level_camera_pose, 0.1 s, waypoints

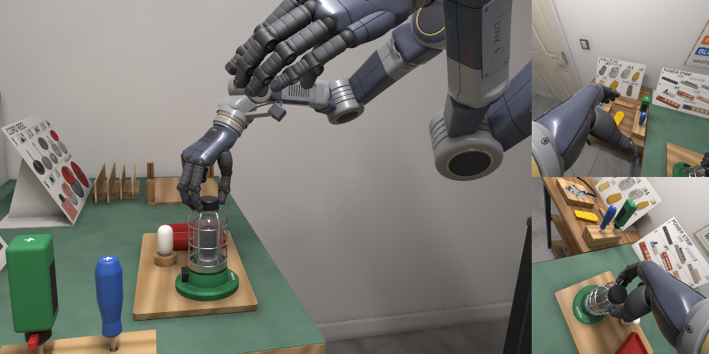R -96 234 765, 1 100 0, -69 1 -73, 44, tips 15 17 125, 24 76 125, 6 76 125, -10 40 66, -22 39 59. L 12 0 459, -52 78 35, 63 7 77, 96, tips 15 12 123, 21 -106 124, 4 -106 125, -13 -107 122, -28 -104 102. Base. Camera 423, 1 23 97, 100 -5 0
R476559441501600500431501427044t500500500i500500500m500500500r500500500l500500500 L503500365448578535563507577096t500500500i500500500m500500500r500500500l500500500 B500500500

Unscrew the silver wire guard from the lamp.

R476559441501600500417501444044l500500499
